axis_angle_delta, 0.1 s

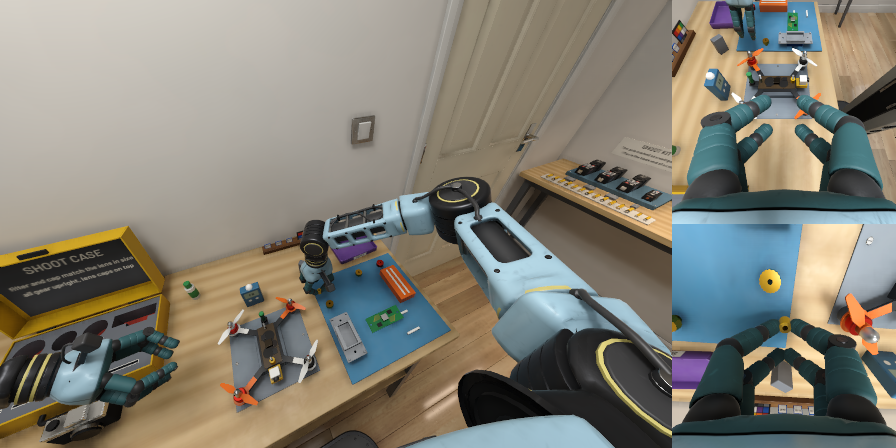R 506 -148 865, 9 1 -100, -9 100 1, 7, tips 19 -10 131, 19 13 132, -19 6 130, -19 -6 130. L 392 192 992, -1 -79 -62, -100 2 0, 26, tips 19 21 131, 19 -21 131, -19 -21 131, -19 21 131. Base. Camera 129 -35 1463, 67 -32 -67, -42 -91 0

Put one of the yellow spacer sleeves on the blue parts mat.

right position: 0.3 -1.3 -2.9; rotation: -0.01 0.00 -1.00 5.2; gripper: 0.0; thumb: 0.0 0.8 -0.3; index: 0.0 -1.3 -0.4; middle: 0.0 -0.8 -0.4; ring: 0.0 0.7 -0.3
left position: 0.0 0.0 0.0; gripper: 2.5; thumb: 0.0 0.0 0.0; index: 0.0 0.0 0.0; middle: 0.0 0.0 0.0; ring: 0.0 0.1 0.0
base: 0.0 0.0 0.0
